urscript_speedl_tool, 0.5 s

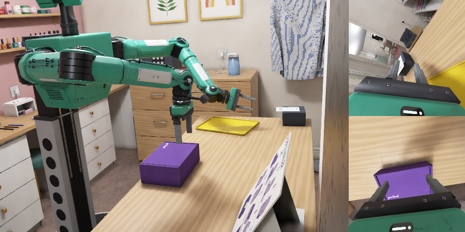R 4 423 1180, -1 100 0, -36 0 -93, 105. L 356 453 1643, 93 28 -24, -34 91 -24, 40. Base. Camera 586, -2 28 96, 100 8 0

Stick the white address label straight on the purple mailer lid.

speedl(in_tool([-0.001, 0.000, -0.001, 0.00, 0.00, 0.00]), a=5) # right
rq_move(13) # right
speedl(in_tool([-0.171, -0.017, 0.097, 0.09, 0.06, 0.54]), a=5) # left
rq_move(162) # left
set_base([0.000, 0.000, 0.000])
